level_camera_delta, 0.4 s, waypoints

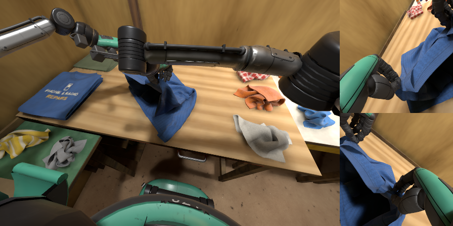R -57 274 348, 3 98 17, 22 -18 96, 0, tips 16 45 121, 20 60 125, 4 60 124, -13 57 122, -28 57 109. L -201 279 475, 13 99 10, -83 17 -54, 0, tips 15 -49 120, 17 -56 125, 3 -56 126, -13 -49 121, -28 -51 109. Base. Head 11 46. Camera 1268, -2 81 59, 100 3 0

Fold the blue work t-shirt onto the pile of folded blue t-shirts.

R533446524507490499499t503524487i500482493m500493497r501499500l500500500 L521446509504488494500t504479489i503519492m502511495r500500500l500500500 B500500500 E500499
